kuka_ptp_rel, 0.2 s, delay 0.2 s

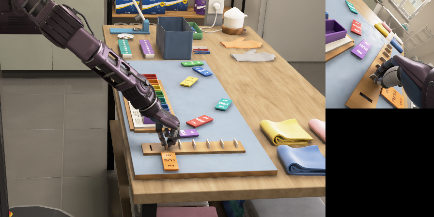R joints 94 72 -136 92 45 -17 60, 472 -403 47, 0 0 -100, 100 -1 0, 1, tips 13 33 105, 20 45 106, 5 46 105, -8 35 50, -18 34 45. Torso joints 744. Base. Camera 219 -1770 773, 16 90 -41, 99 -15 5

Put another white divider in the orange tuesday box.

PTP_REL {A1 0.83, A2 2.01, A3 2.91, A4 2.57, A5 4.27, A6 -3.46, A7 -5.58}
GRIP(0.0)
SET_torso({t1 1.7})
